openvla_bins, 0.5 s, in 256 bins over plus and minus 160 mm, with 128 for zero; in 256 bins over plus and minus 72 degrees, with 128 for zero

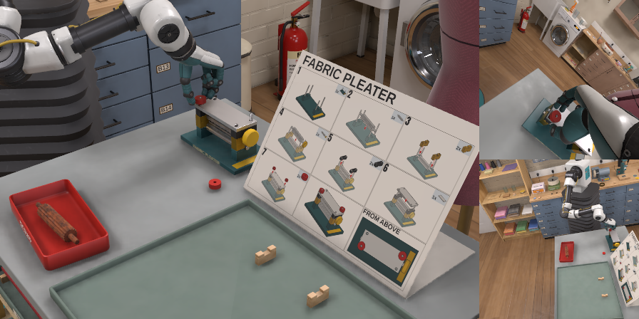R -88 -141 1512, 1 86 51, 68 -38 63, 32, tips 15 23 124, 23 70 126, 6 71 125, -10 40 66, -22 39 59. Base. Camera 786, 0 -85 -52

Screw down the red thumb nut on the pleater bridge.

130 130 130 128 55 84 58 128 133 128 128 122 128 128 123 128 128 128 128 128 128 128 128 128 128
